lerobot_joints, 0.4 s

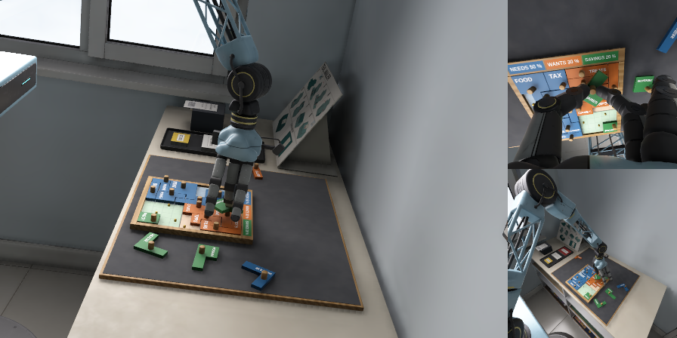R joints -32 49 -32 108 37 35 77, 684 60 90, -1 -7 -100, -17 -98 7, 9, tips 0 -16 176, 30 112 167, 0 16 178, -30 106 170. Torso joints 579. Base. Camera 622 -1199 706, 8 92 -39, 99 -2 15
{"j1.pos": -31.9, "j2.pos": 48.6, "j3.pos": -32.3, "j4.pos": 108.2, "j5.pos": 36.6, "j6.pos": 34.8, "j7.pos": 77.4, "grip.pos": 6, "thumb_x.pos": 0.0, "thumb_y.pos": -16.4, "thumb_z.pos": 175.8, "index_x.pos": 30.3, "index_y.pos": 112.2, "index_z.pos": 167.4, "middle_x.pos": 0.0, "middle_y.pos": 16.0, "middle_z.pos": 177.8, "ring_x.pos": -30.3, "ring_y.pos": 106.0, "ring_z.pos": 170.3, "t1.pos": 578.6, "forward.pos": 0.0, "left.pos": 0.0, "turn_left.pos": 0.0}

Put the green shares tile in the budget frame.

{"j1.pos": -30.3, "j2.pos": 39.5, "j3.pos": -21.6, "j4.pos": 124.1, "j5.pos": 28.8, "j6.pos": 20.3, "j7.pos": 51.4, "grip.pos": 0, "thumb_x.pos": 0.0, "thumb_y.pos": -13.2, "thumb_z.pos": 174.1, "index_x.pos": 30.3, "index_y.pos": 114.5, "index_z.pos": 166.1, "middle_x.pos": 0.0, "middle_y.pos": 11.1, "middle_z.pos": 175.7, "ring_x.pos": -30.3, "ring_y.pos": 105.5, "ring_z.pos": 170.5, "t1.pos": 578.6, "forward.pos": 0.1, "left.pos": 0.0, "turn_left.pos": 0.0}
